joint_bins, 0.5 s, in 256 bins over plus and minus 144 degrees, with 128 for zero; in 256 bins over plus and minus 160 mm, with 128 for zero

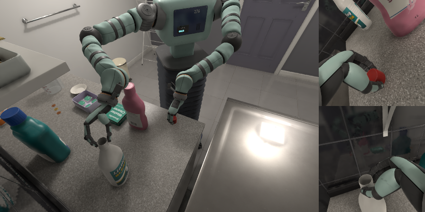R joints 54 78 -59 87 47 -67 164, 610 -508 256, 78 11 -62, 13 -99 0, 23, tips 12 20 104, 19 56 105, 3 55 105. L joints 79 -5 -92 58 63 -50 69, 431 -220 45, 0 0 -100, -73 69 0, 28, tips 13 -18 104, 18 -58 105, 3 -60 105. Torso joints 396. Camera 892 -381 644, -68 14 -72, 26 96 -6

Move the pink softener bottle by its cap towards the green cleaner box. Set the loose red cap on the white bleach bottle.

127 133 129 140 128 131 126 25 129 128 128 128 128 128 128 128 128 134 144 131 147 133 122 131 42 128 128 128 128 128 128 128 128 128 128
